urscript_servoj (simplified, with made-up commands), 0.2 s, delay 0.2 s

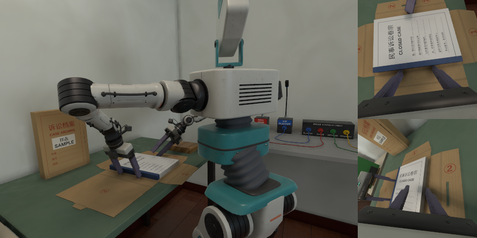R joints 80 14 -108 88 -82 20 43, 447 174 43, 7 78 -62, 38 -60 -71, 56. L joints 53 98 -80 123 -86 46 -38, 333 360 17, 20 -32 -93, -84 -54 0, 100. Torso joints 327. Base. Camera -534 579 407, 86 -49 -17, -50 -87 -3
right: servoj([1.3912, 0.2403, -1.8776, 1.5345, -1.4262, 0.3420, 0.7445])
right: rq_move(144)
left: servoj([0.9165, 1.7100, -1.3950, 2.1441, -1.5074, 0.8057, -0.6648])
left: rq_move(56)
set_torso([0.327])
set_base([0.000, 0.000, 0.0000])

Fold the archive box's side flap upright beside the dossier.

right: servoj([1.6262, 0.1735, -1.9548, 1.5813, -1.4781, 0.5505, 0.9255])
right: rq_move(95)
left: servoj([0.9114, 1.7057, -1.4020, 2.1432, -1.5163, 0.7969, -0.6593])
set_base([0.000, 0.000, -0.0002])
